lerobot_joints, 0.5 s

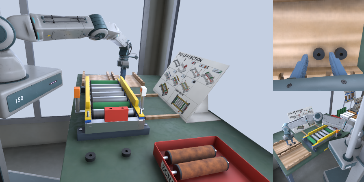R joints -43 80 51 46 -54 70 -125, 401 611 39, 0 1 -100, 42 -91 -1, 47. Torso joints 572. Base. Camera 601 -544 367, -7 94 -34, 99 11 9
{"j1.pos": -43.5, "j2.pos": 80.3, "j3.pos": 51.5, "j4.pos": 46.4, "j5.pos": -54.5, "j6.pos": 70.4, "j7.pos": -124.5, "grip.pos": 42, "t1.pos": 572.2, "forward.pos": 0.0, "left.pos": 0.0, "turn_left.pos": 0.0}

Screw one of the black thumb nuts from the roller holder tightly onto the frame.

{"j1.pos": -43.8, "j2.pos": 82.0, "j3.pos": 50.7, "j4.pos": 46.0, "j5.pos": -54.8, "j6.pos": 68.8, "j7.pos": -124.5, "grip.pos": 42, "t1.pos": 572.3, "forward.pos": 0.1, "left.pos": 0.0, "turn_left.pos": 0.0}
